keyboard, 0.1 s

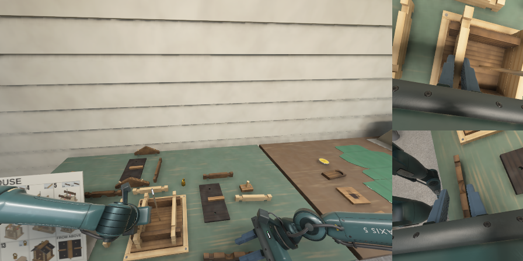R 141 519 168, -71 70 -3, -3 1 100, 32. L -207 525 271, -5 87 49, 99 0 11, 13. Base. Head -7 30. Camera 601, 0 49 87, 100 0 0

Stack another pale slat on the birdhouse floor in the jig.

L> a1 w1 x13
